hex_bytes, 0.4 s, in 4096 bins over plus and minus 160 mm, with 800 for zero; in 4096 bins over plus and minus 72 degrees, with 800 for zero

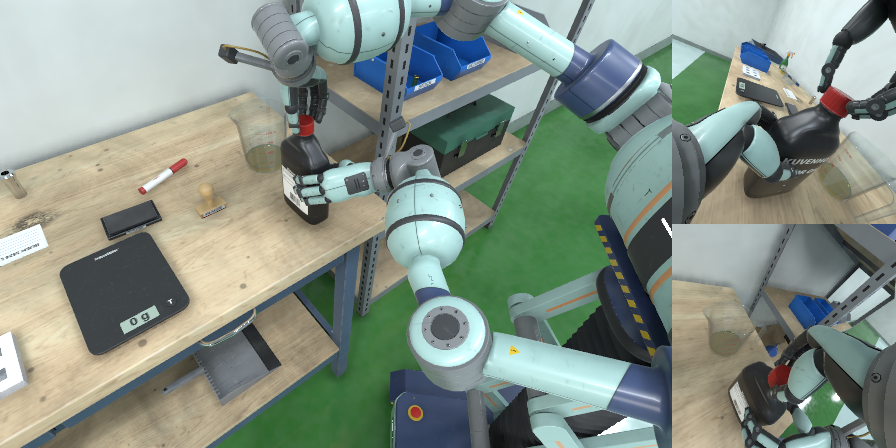R -51 415 644, 0 100 1, 28 -1 96, 34, tips 16 22 125, 22 71 126, 4 72 126, -12 64 122. L -28 527 625, -54 48 69, 79 0 62, 50, tips 15 -19 124, 21 -84 125, 4 -84 125, -12 -82 121. Camera 642, 2 73 68, 100 -3 0

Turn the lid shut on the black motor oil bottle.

7FB7F781B80580259983F7F37827FF7FA87C7FE8008637FE80088A800800800800800800800A19800800800800800800800800800800800800
